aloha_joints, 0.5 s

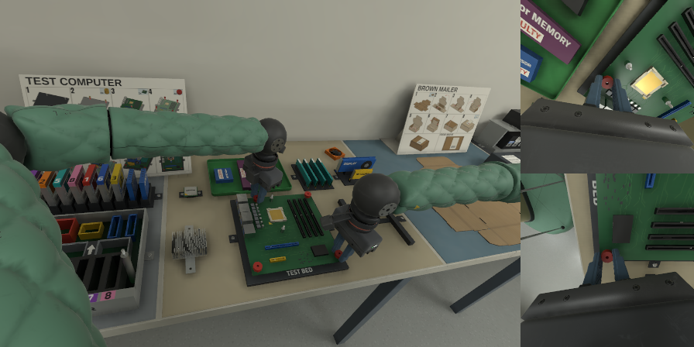R joints 80 47 -91 138 -101 90 168, 495 -110 847, 0 1 -100, 97 23 0, 19. L joints 94 35 -103 110 89 -79 -168, 711 57 849, 0 0 -100, -89 -46 0, 19. Torso joints 585. Base. Camera 208 247 1380, 72 -27 -64, -23 -96 14
[1.642, 0.604, -1.793, 1.912, 1.555, -1.380, -2.930, 0.18, 1.402, 0.815, -1.581, 2.413, -1.755, 1.564, 2.937, 0.18, 0.585, 0.000, 0.000, 0.000]

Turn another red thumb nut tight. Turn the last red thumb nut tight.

[1.638, 0.605, -1.786, 1.911, 1.558, -1.385, -2.071, 0.28, 1.441, 0.814, -1.620, 2.413, -1.744, 1.544, 2.070, 0.31, 0.585, 0.000, 0.000, 0.000]
